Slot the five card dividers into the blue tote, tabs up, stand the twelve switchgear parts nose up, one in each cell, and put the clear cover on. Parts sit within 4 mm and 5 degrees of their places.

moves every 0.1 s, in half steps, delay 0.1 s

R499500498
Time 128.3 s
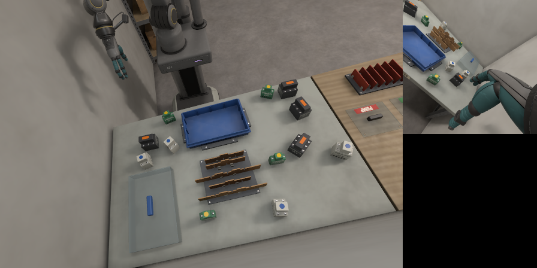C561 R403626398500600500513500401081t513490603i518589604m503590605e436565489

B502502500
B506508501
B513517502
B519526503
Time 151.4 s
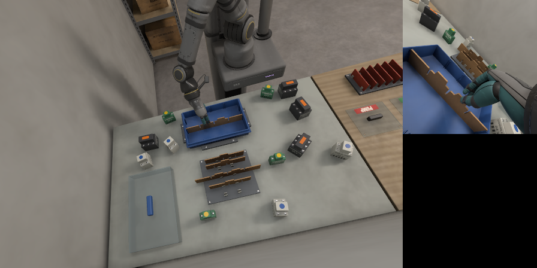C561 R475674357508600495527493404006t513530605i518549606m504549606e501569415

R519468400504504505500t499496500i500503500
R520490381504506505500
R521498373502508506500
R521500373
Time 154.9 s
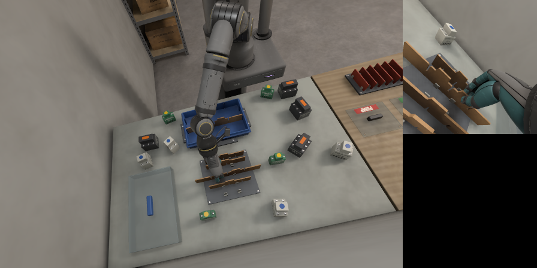C561 R486678300500600500517500401002t513532605i518546606m504547606e504589386

Rt500503499i499497499m500499500
Rt501507497i499495497m500499498
Rt501508496
Ri500498498
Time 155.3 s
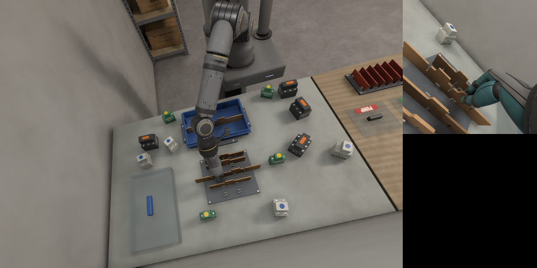C561 R486678300500600500517500401000t512532605i517543606m504545605e504589386

Ri500498499
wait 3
R500498500
R500486500
R500470500
R500446500
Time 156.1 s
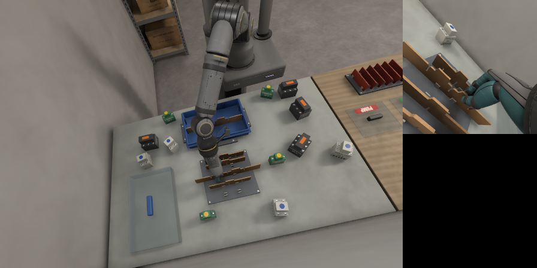C561 R486678300500600500517500401000t512532604i518543606m504545604e504589386

R500426503
R496410518
R492406540
R487430574
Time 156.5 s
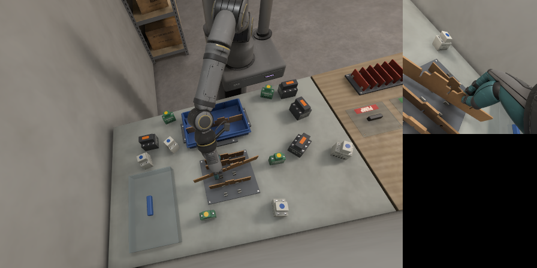C561 R486667301500600500517500401000t512532604i518543606m504546604e507584390

R483462602
R478488620503500500500e505448578
R477498625e506454580
R479502627e508460579
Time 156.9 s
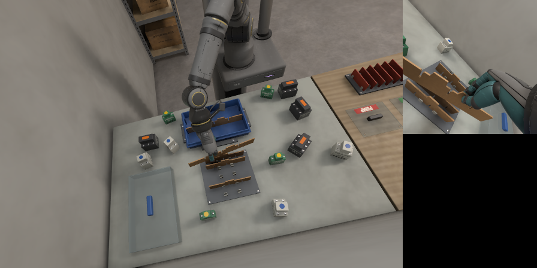C561 R483658315500600499517499401000t512532604i518543606m504546604e508574402

R479502627t502507498m500498499
R479502627
R479502627
R480502629
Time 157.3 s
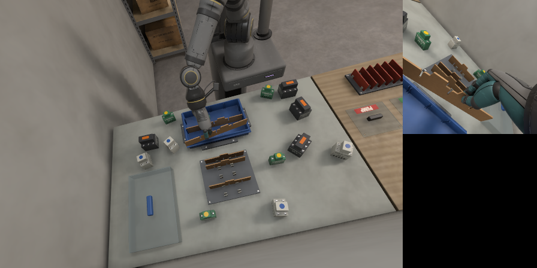C561 R479658337500600500517500401000t512532604i518542605m504546604e509568415

R479502627
R477502625
R479506617
R484520591
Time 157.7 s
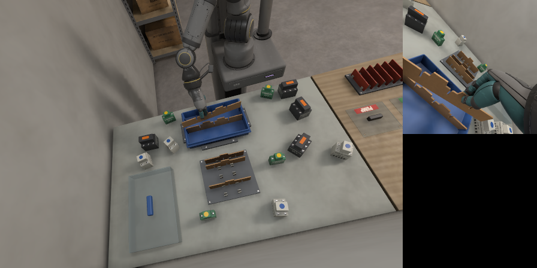C561 R476659358500600500517500401000t512532604i518542605m504546604e511565428

R489534560
R494530529
hold
R500506503
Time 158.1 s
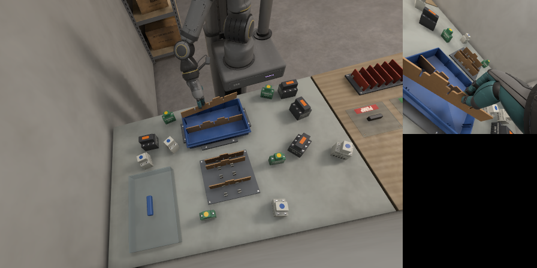C561 R473663370500600500517500401000t512532604i518542605m504546604e512564432

hold
hold
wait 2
R500500497
R499500496
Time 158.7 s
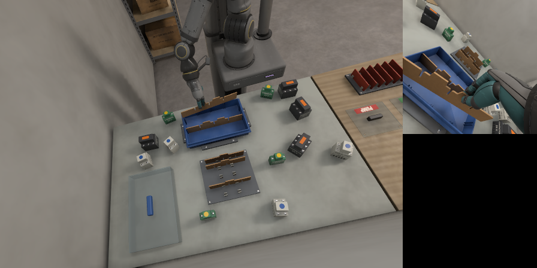C561 R473663371500600500517500401000t512532604i518542606m504546604e512564432

hold
hold
R500500497
hold
hold
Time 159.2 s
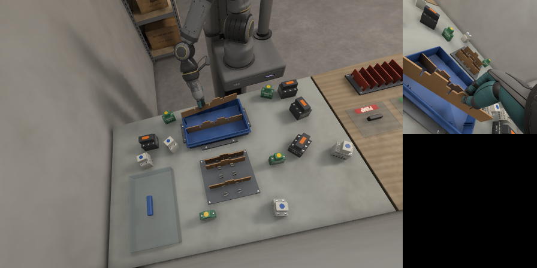C561 R473663371500600500517500401000t512532604i518543606m504546604e511564432

hold
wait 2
R499502498496506498500
R499504498494512495500t503507498i500499499m500497499
R499506498491516491500
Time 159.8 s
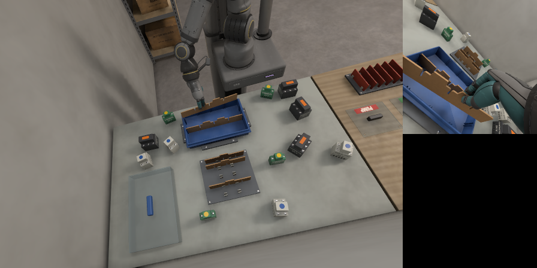C561 R473664370500600499515499401000t512532604i518543606m504546604e511564432

R500506500490518490500
R500510500492516489500
R499514498492514489500
R499518498
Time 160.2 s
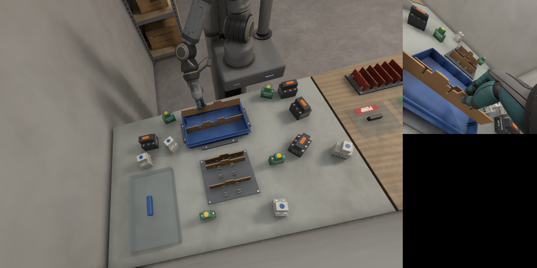C561 R473665370506600494506494400000t513532604i518543606m504545604e511564431

R499518498
R500514500
hold
hold
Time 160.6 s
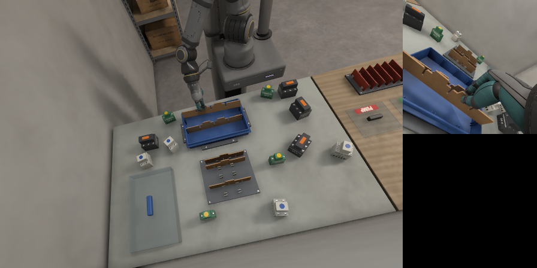C561 R473668370508599492503492400000t513532604i518543606m504545604e509565428

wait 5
R499500498502498499500
R499500498502496499500
R499500498502494499500
R499500498500494500500
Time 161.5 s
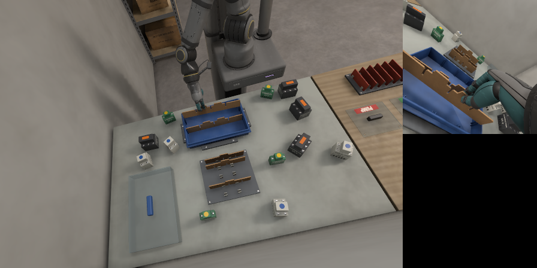C561 R473668370509599493504492400000t513532604i518543606m504545604e509565428

R499500498500494500500
R500500497500494500500
R500500497500494500500
R499500498t501507498i500499499
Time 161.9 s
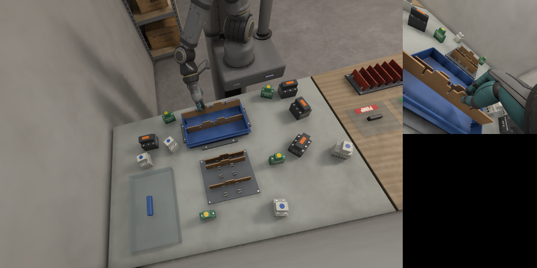C561 R473668370509599493507492401000t513532604i518543606m504545604e508565427

R497502500
R499504498500500503500
R502508499
R503510498500500503500
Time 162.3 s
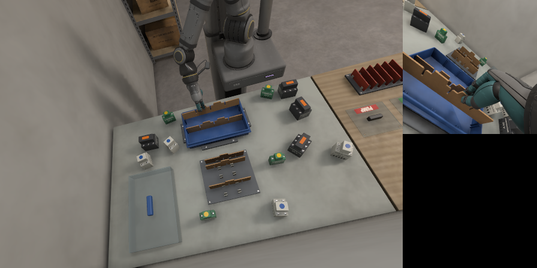C561 R473668370509599493509492401000t512532604i518543606m504545604e508565426

R502512499
R502510499
hold
hold
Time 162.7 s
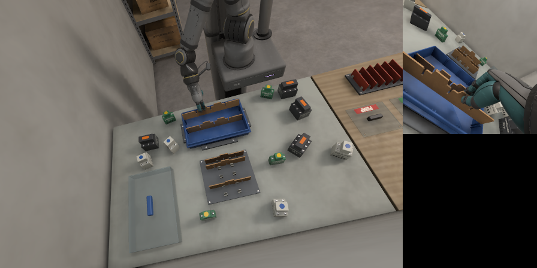C561 R473670370508599493509492401000t512532604i518543606m504545604e507566425

hold
hold
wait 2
R500494500
R500484500
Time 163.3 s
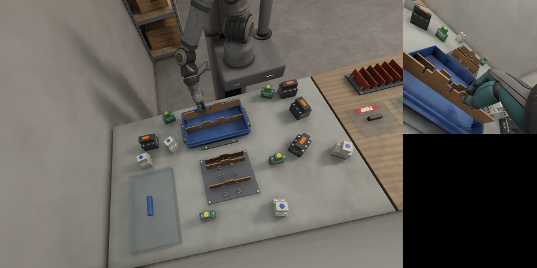C561 R473670370507599493509492401000t512532604i518543606m504545604e507566425

R502476499
R500472497
R499480498
R499488498
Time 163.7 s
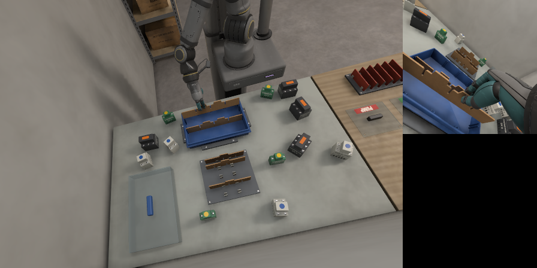C561 R473666370507599493509492401000t512532604i518543606m504545604e509565428

hold
hold
hold
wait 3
R500506497505502496500
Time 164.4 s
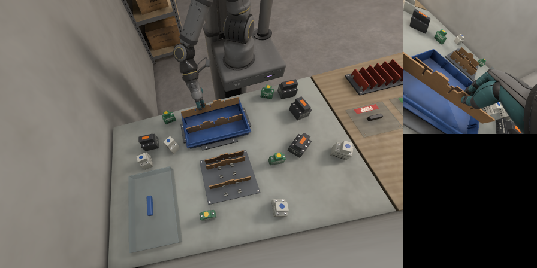C561 R473665370508599493509492401000t512532604i518543606m504545604e510565429

R500512497508504494500
R499518496
R499518498505502496500
R499512498
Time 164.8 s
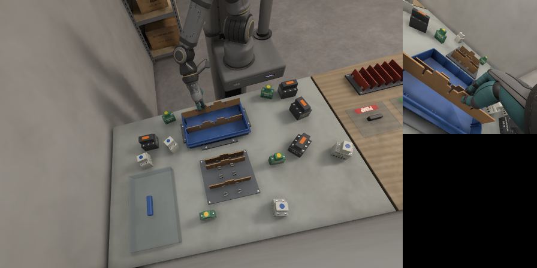C561 R473667370510599496507495400000t512532604i518543606m504545604e509565427

hold
hold
hold
hold
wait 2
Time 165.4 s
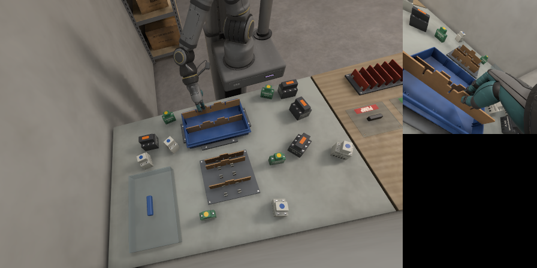C561 R473668370510599497507496400000t512532604i518543606m504545604e508565426

R499500498499498498500
hold
R497502500497498500500
hold
R500506500500500503500
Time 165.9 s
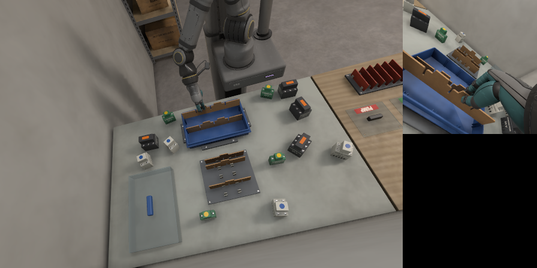C561 R473668370511599496508495400000t512532604i518543606m504545604e507566425

R502508499500500503500
R502512499
R502512499
R502510499
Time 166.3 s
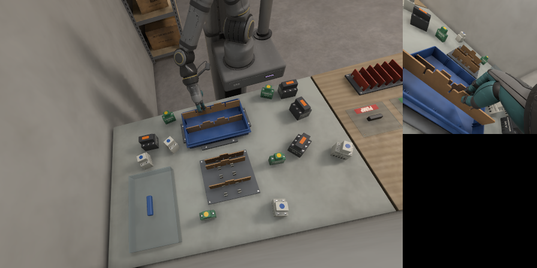C561 R473670370510599495508494401000t513532604i518543606m504545604e507566425

hold
hold
hold
hold
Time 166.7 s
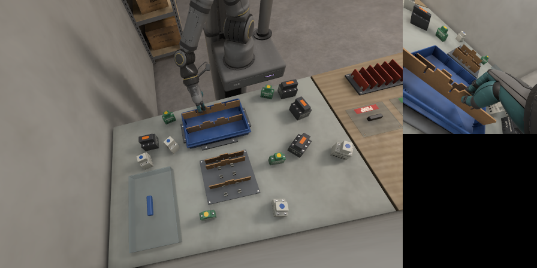C561 R473671370509599495508494401000t513532604i518543606m504545604e507566424

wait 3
R502494499
R500484500
R500474500
R500472500
R499478498
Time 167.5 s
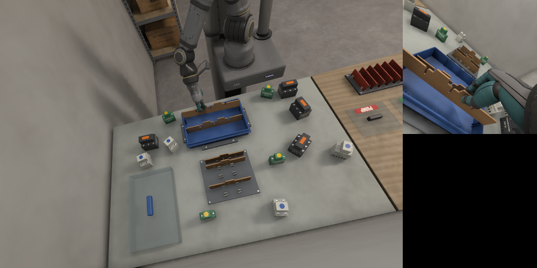C561 R473668370509599495509494401000t513532604i518543606m504545604e508565426

hold
hold
hold
hold
R502500499i500498499
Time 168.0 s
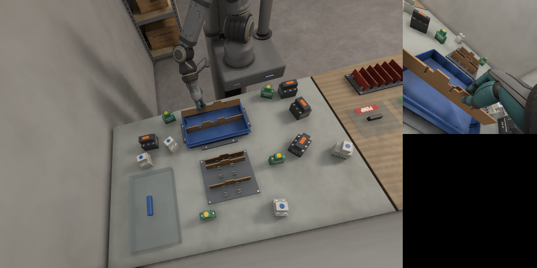C561 R473666370510599495508494401000t513532604i518543606m504545604e509565428

hold
hold
Ri500499499
hold
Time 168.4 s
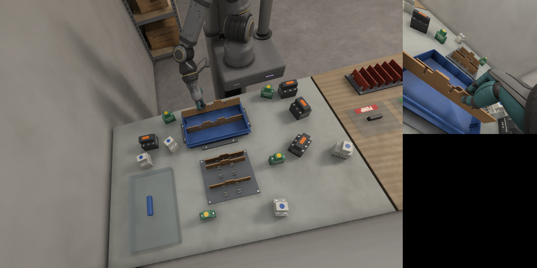C561 R473666370510599495508494401000t513532604i518543606m504545604e509565428

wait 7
R499506498506500498500
R498512497510500497500
R498518497509500496500
R500518497
R502514499503500498500
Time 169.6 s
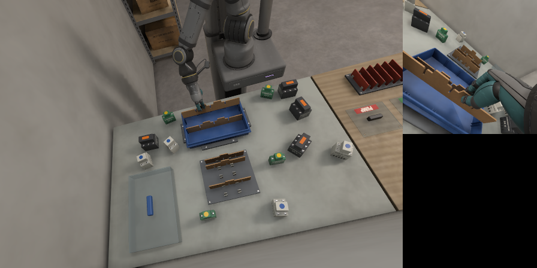C561 R473667370511599499508498400000t513532604i518543606m504545604e508565426

hold
R499502498
hold
hold
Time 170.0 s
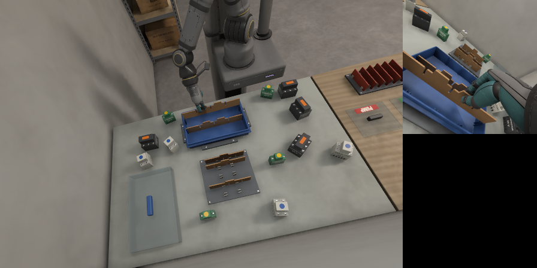C561 R473669370512599501508500400000t513532604i518543606m504545604e507566424

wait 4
R499500498
R499502498
R499506498500498503500
R502508499
R502510499498500504500
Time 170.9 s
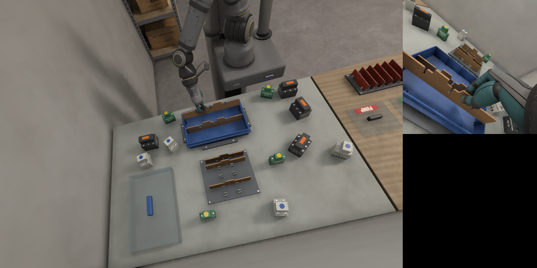C561 R473670370511599500509499400000t513532604i518543606m504545604e507566424

R502512499500500503500
hold
hold
hold
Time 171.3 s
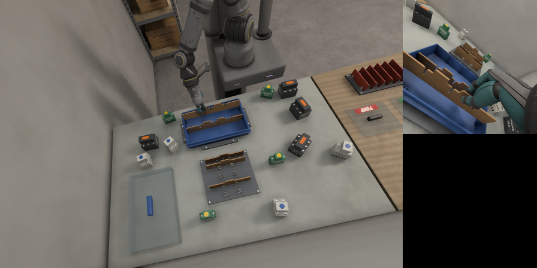C561 R473671370510600500509499400000t513532604i518543606m504545604e507566423

hold
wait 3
R500512500
R500524500497500500500
R500536500
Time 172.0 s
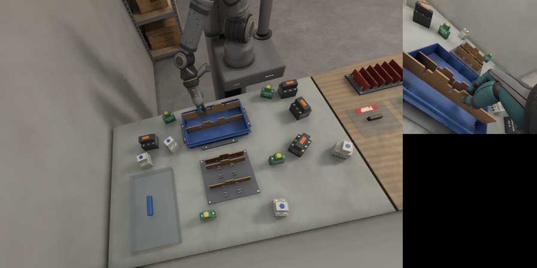C561 R473672370509600500509499400000t513532604i518543606m504545604e506566423

R500542500
R502540499
R502532499
R500520497
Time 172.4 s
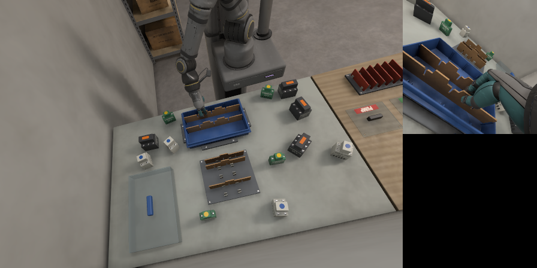C561 R473679370510600499509498400000t513532604i518543606m504545604e503568417

hold
hold
R500500500
hold
hold
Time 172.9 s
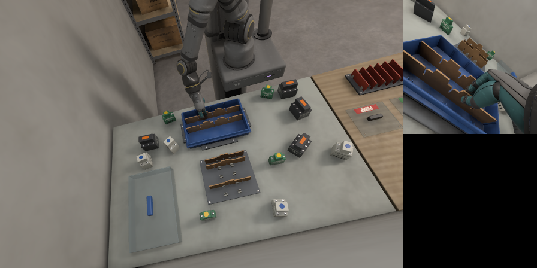C561 R473681370510600499509498400000t513532604i518543606m504545604e501569415

hold
Rt501505498
R499498498t500502500i500499500m500499500
Rt500499500i500501500m500501500
R499494498t500499500i500502500m500502500
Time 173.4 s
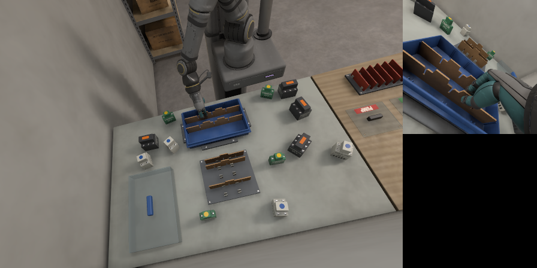C561 R473681370510600499509498400000t513531604i518543606m504545604e501569415

R502476499t500498500m500502500
R502454496t500498500i500503501m500503500
R509430481500498500500t500495500i500507500m500506500
R517420463501498502500t500494499i500512500m500507500
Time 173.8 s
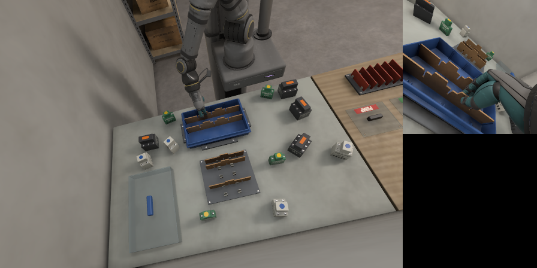C561 R473678370510600499509498400004t512529605i518546606m504547604e503568418

R533438429502496503500t500496500m500505501
R545466403501496504500i500505499m500503501
R554490384499496506500
R558498376499496506500
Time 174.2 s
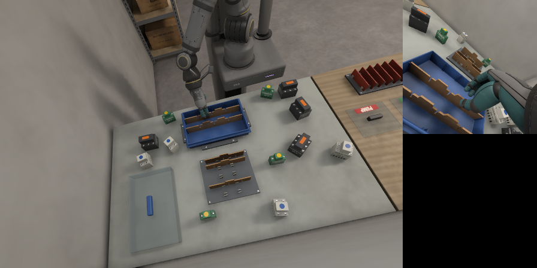C561 R478667361508600500511499401018t512524604i518556606m504554605e509566424

R560500375500496507500i500499500
R560500375500494507500
R561500376499494506500
R559500378499494506500
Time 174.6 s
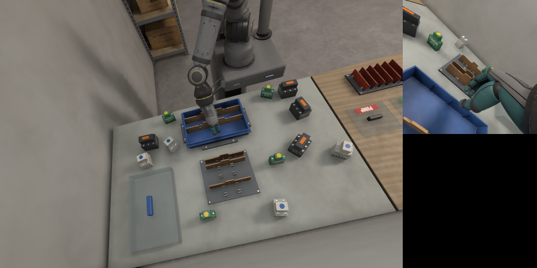C561 R487667340504600501514500401018t512524605i518555605m504554605e510568415

R558504379499496506500
R554510387499496506500
R539526417498498504500
R524538451498498504500
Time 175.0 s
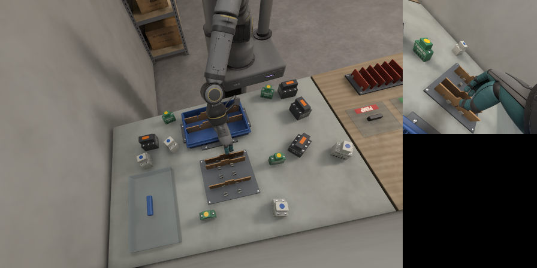C561 R497667320501600501517501401018t512524605i518555605m504554605e512573403

R507534480
hold
R499506498
hold
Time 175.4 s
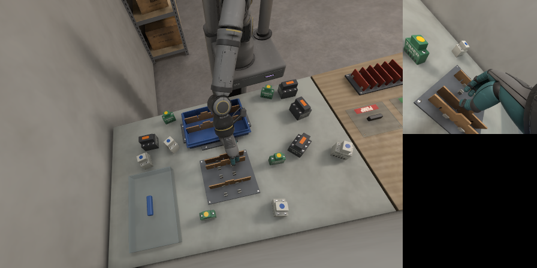C561 R500673314499600500517500402018t512524605i518555605m504554605e512577397

hold
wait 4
Rt501504499i499498499m500499499
Rt501508498i499495499m500498499
Rt500503500i500499500m500499500
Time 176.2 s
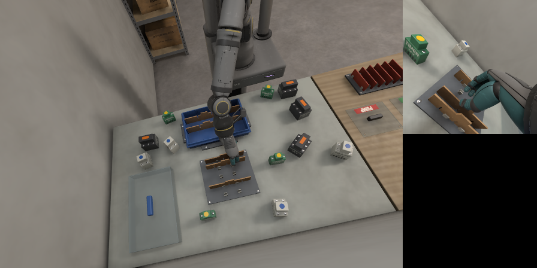C561 R500673314499600500517500402015t513526604i518554605m504554605e512577397

Rt500504499i500498500m500499500
Rt500503499i500498499m500498500
Rt500497500i500501500m500500501
Rt500496501
Ri500502501m500501500
R500502500t500500501i500499501m500497500
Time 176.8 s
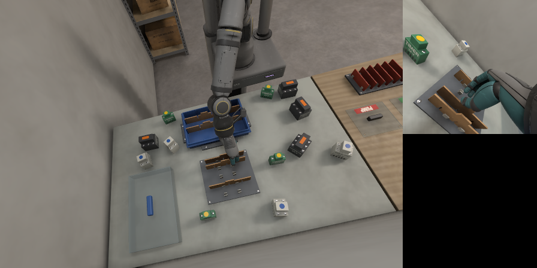C561 R500673314499600500517500402011t513528604i518552605m504552606e512577397

R500514500t500504500i500496500m500494499
R501528502t500505500i500495500m500495500
R501536502t500505500i500494500m500495500
R500538503t500504500i500495500m500495500
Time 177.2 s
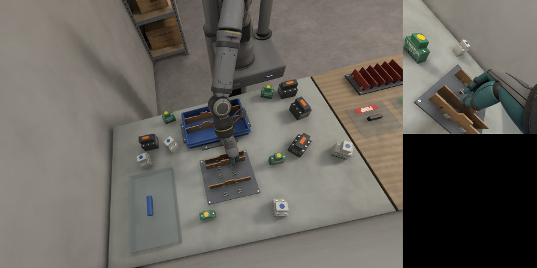C561 R500675314499600500518500402006t513530604i518549605m504548605e512577396

R500536500t500504500i500494500m500495500
R500532500t500504500m500496500
R500522500t500502499i500498499m500500499
Rt501508497i500496498m500498498
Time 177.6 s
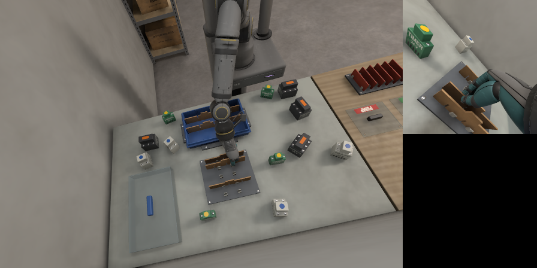C561 R501681314499600500518500402000t513532605i518545606m503544606e509580394

hold
R500502500500502497500t501509497i500496498m500497499
hold
hold
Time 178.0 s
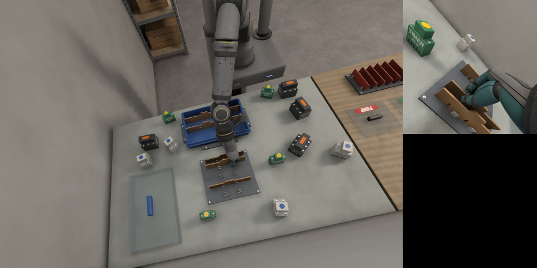C561 R500682314500600500517500402000t513533604i518544605m503545605e508580394

R500502500500500500500
hold
hold
R499500498
